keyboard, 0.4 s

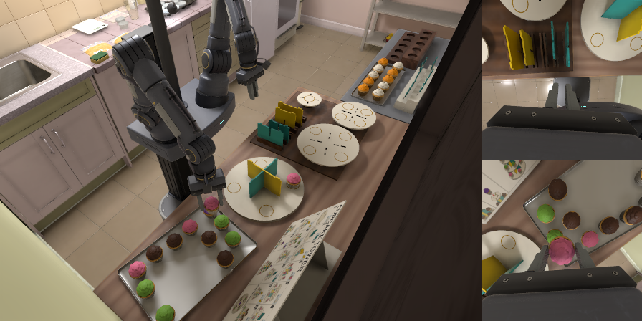R -133 839 587, 5 99 -17, -96 0 -28, 52. L 22 765 1081, 13 98 -12, -68 0 -73, 13. Base. Camera 988, -3 73 68, 100 4 0

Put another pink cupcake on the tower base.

R> d51 r12 w83 x1
